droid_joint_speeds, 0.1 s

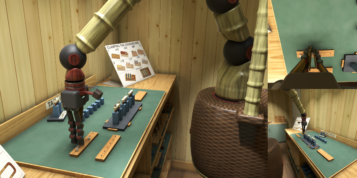R joints -44 29 30 76 0 44 35, 498 452 47, 0 0 -100, 16 -99 0, 7. Torso joints 267. Camera 16 1031 444, 41 -87 -29, -90 -43 0

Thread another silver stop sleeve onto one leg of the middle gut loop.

[0.02, -0.18, -0.03, 0.10, 0.00, 0.11, -0.02, 1.00, 0.000]
